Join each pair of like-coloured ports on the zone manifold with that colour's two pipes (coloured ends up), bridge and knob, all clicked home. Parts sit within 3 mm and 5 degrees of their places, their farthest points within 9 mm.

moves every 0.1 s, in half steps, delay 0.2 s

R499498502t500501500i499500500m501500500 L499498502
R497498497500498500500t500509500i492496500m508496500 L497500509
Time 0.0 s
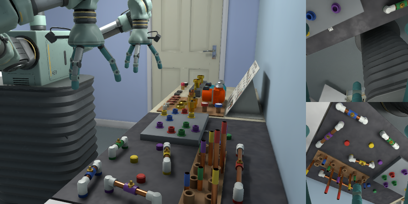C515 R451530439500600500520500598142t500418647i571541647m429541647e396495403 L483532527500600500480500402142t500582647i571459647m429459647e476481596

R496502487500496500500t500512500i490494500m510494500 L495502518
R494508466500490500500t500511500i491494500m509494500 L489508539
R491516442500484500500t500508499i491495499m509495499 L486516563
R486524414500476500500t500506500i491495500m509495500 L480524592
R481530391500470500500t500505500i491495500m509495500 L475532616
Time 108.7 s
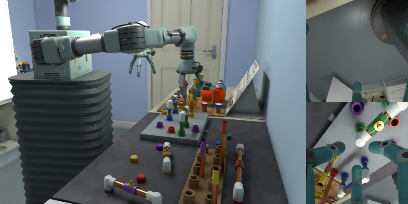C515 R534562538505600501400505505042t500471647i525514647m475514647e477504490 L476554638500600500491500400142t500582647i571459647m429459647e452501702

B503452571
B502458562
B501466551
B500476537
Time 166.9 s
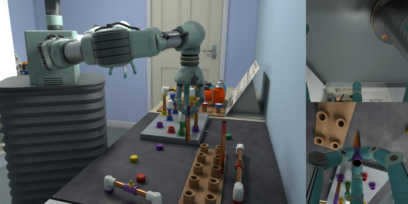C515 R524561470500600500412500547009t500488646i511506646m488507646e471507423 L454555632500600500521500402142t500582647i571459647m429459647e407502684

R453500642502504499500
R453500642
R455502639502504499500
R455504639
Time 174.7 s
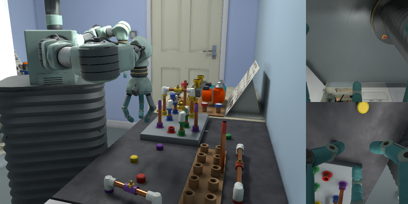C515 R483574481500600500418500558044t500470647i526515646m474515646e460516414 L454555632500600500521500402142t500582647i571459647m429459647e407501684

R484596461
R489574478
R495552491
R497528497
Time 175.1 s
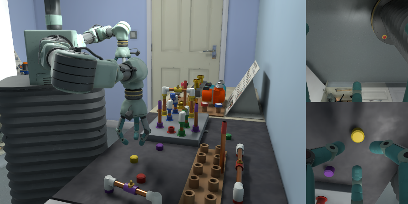C515 R479590471500600501419500559044t500470647i526515646m474515646e449520408 L454555632500600500521500402142t500582647i571459647m429459647e407501684

hold
hold
hold
R498498501
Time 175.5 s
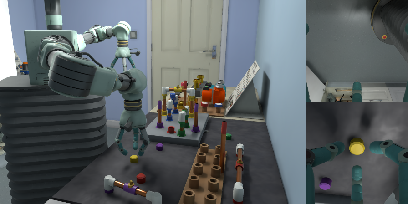C515 R478597469500600500419500559044t500470647i526515646m474515646e448522408 L454555632500600500521500402142t500582647i571459647m429459647e407501684

hold
hold
hold
R499498502
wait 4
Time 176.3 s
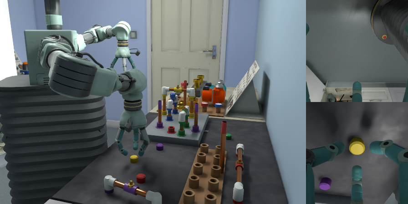C515 R479598470500600500419500559044t500470647i526515646m474515646e448522408 L454555632500600500521500402142t500582647i571459647m429459647e407501684

R498510501500502500500
R498524501t500504500i497498500m503498500
R498536501t500505500m504498500
R500538500t500505500i496498500
R500530500t500505500i496498500m504498500
R500520500t500505500m504498500
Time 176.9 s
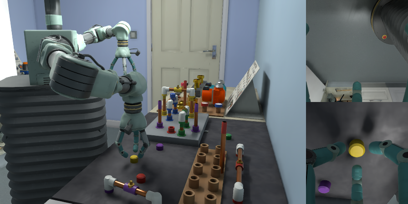C515 R478601470500600500420500560039t500473647i524514646m476514646e449523408 L454555632500600500521500402142t500582647i571459647m429459647e407501684

R498510501t500505500i496498500m504498500
Rt500505500i496498500m504498500
Rt500505500m504498500
Rt500505500i499499500m504498500
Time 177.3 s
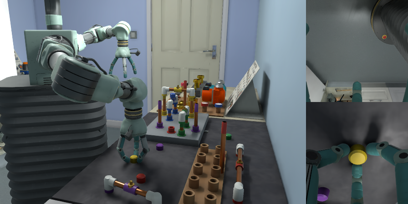C515 R479605470500600500420500560029t500479647i520512646m480512646e450525409 L454555632500600500521500402142t500582647i571459647m429459647e407501684

Rt500503499i497497499m503498499
Rt500509495i487492494m511493494
Rt500516491i479487488m519488488
Rt500518490i477487486m522487486
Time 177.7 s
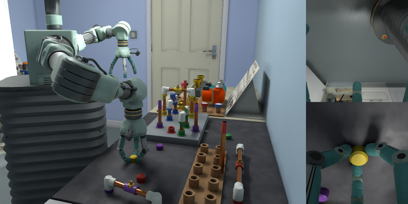C515 R479605470500600500420500560025t500482647i519512647m483511647e450525409 L454555632500600500521500402142t500582647i571459647m429459647e407501684

Rt500517491m521488487
hold
R498488501
R498474501
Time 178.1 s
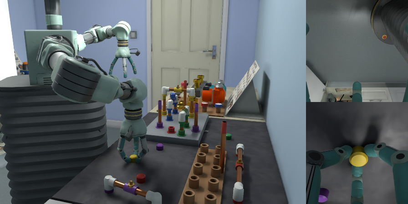C515 R479605470500600500420500560021t500484646i517511646m484510646e450525409 L454555632500600500521500402142t500582647i571459647m429459647e407501684

R502446508
R506414519e514476506
R515390535499502498500e534466517
R523376554e557462531
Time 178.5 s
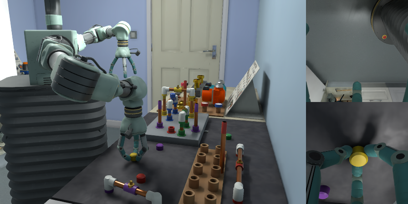C515 R479602470500600500420500560021t500484646i517511646m484510646e450524409 L454555632500600500521500402142t500582647i571459647m429459647e407501684

R530378572498502501500e580466544
R535384588e598468562
R540394598501502502500e607466578 Le502498499
R545404607500502500500
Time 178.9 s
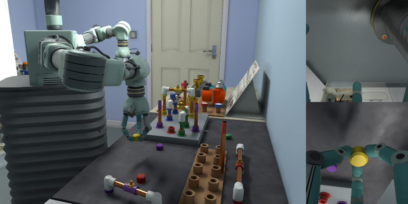C515 R482585477501600500420501560021t500484646i517511646m484510646e456519412 L454555632500600500521500402142t500582647i571459647m429459647e407502684

R547414613500502500500
R549422619500502500500
R551432625500504500500
R554440628
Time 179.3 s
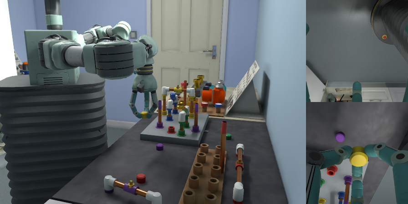C515 R489570493500600500421500561021t500484646i517511646m484510646e473514425 L454555632500600500521500402142t500582647i571459647m429459647e407501684

R556448629
R557454631502502499500
R557460633502502499500
R555466634502504499500
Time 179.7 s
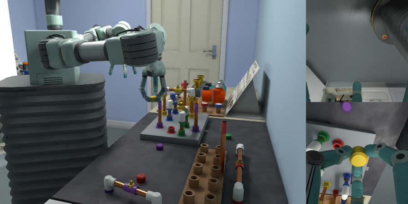C515 R498560512500600499422500562021t500484646i517511646m484510646e487508443 L454555632500600500521500402142t500582647i571459647m429459647e407501684

R555472634
R558478635
R558482635501502498500
R560486636501504498500
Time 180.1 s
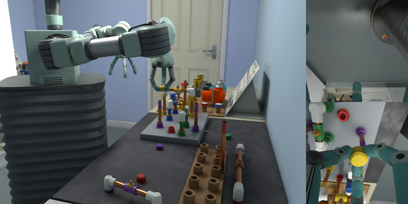C515 R507555533499600500423500564021t500484646i517511646m484510646e496504464 L454555633500600500521500402142t500582647i571459647m429459647e407501684

R558492635
R558498635
R555502625502502499500
R549506613
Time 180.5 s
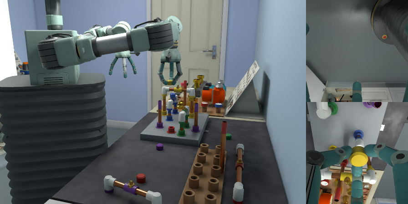C515 R516552555500600500424500565021t500484646i517511646m484510646e499501487 L454555633500600500521500402142t500582647i571459647m429459647e407501684

R539508588502502499500
R527510561501502498500
R515510535
R507506515
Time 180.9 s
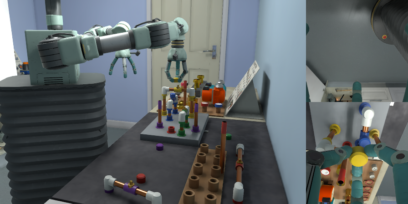C515 R525553574499600500424499565021t500484646i517511646m484510646e497501509 L454555633500600500521500402142t500582647i571459647m429459647e407501684

hold
hold
hold
hold
